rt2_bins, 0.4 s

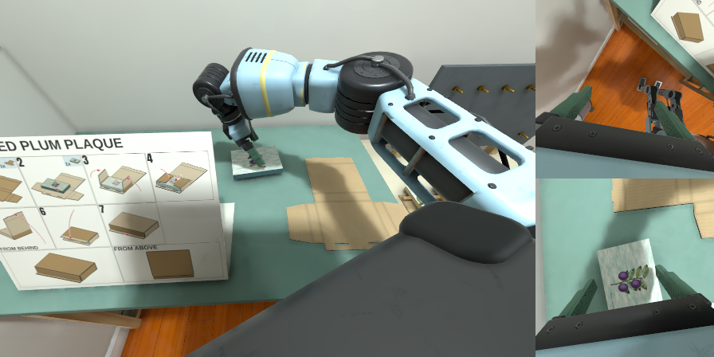R 607 -198 912, -11 -41 -91, -97 26 0, 102. L 293 420 1075, 0 0 -100, 0 -100 0, 110. Base. Head -26 49. Camera 194 -34 1280, 59 -29 -75, -44 -90 0

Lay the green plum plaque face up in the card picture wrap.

0 122 129 122 124 117 128 0 128 128 128 128 128 128 0 128 128 128 128 128
